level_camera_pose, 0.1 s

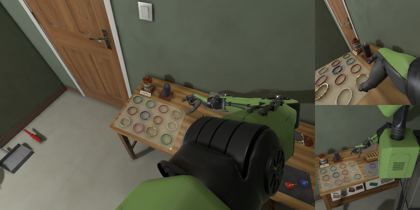R 174 675 489, -72 67 -17, -23 0 97, 52, tips 15 1 125, 15 92 126, 6 44 75, -10 40 66. Base. Head -46 54. Camera 765, 0 80 59, 100 0 0
R543669372428567483477500597052t500500500i500500500m500500500r500500500 B500500500 E500500

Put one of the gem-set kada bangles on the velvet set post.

R543670372428567483477500597052
